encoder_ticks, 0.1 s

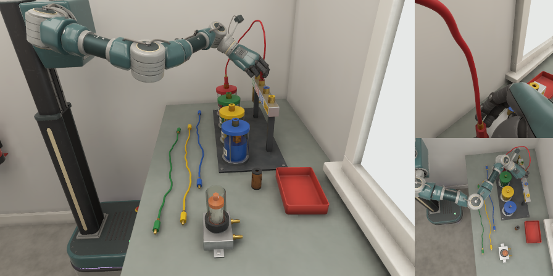R joints 74 20 -75 77 22 -81 130, 751 -47 1042, 56 30 -77, 49 -87 2, 21, tips 15 29 124, 23 65 125, 6 64 125, -10 40 66, -22 39 59. Torso joints 748. Base. Camera 539 -1080 1356, 0 87 -49, 100 -2 -5
2885,2281,1190,2926,2296,1129,3527,21,15,29,124,23,65,125,6,64,125,-10,40,66,-22,39,59,748,0,0,2048

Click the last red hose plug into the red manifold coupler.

2938,2217,1188,2811,2400,1063,3397,21,15,29,124,23,65,125,6,65,125,-10,40,66,-21,39,59,747,0,0,2048
